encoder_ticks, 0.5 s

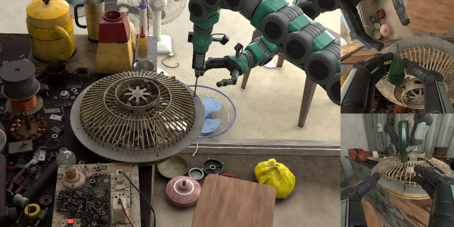R joints 32 19 -19 25 125 33 -68, 738 -89 135, 50 87 1, 87 -50 4, 66, tips 0 -42 145, 12 40 146, -12 41 147. L joints -11 23 -5 2 5 34 -52, 778 -53 189, 5 -4 -100, -27 96 -5, 12, tips 0 17 145, 12 -14 146, -12 -10 146. Camera 435 1195 1163, 24 -70 -67, -94 -35 3
2418,2263,1834,2335,3471,2420,1273,66,0,-42,145,12,40,146,-12,41,147,1918,2305,1989,2068,2106,2433,1455,12,0,17,145,12,-14,146,-12,-10,146

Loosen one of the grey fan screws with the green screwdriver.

2417,2263,1834,2335,3471,2419,1272,66,0,-42,145,12,41,146,-12,41,147,1919,2304,1988,2070,2106,2430,1454,0,0,-2,136,12,1,139,-12,4,140
